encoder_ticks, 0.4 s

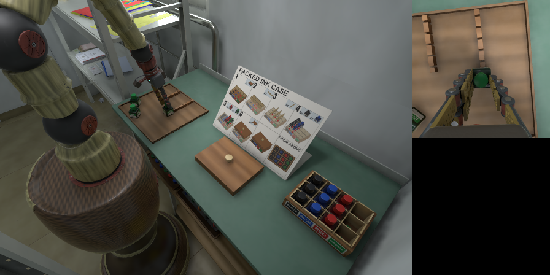R joints -52 -5 46 109 -21 21 55, 338 337 83, 21 6 -98, 29 -96 0, 31. Torso joints 258. Base. Camera 231 -543 715, 23 66 -72, 94 -35 -2
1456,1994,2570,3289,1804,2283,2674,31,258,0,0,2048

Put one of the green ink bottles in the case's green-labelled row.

1456,1995,2570,3288,1804,2283,2674,15,258,0,0,2048
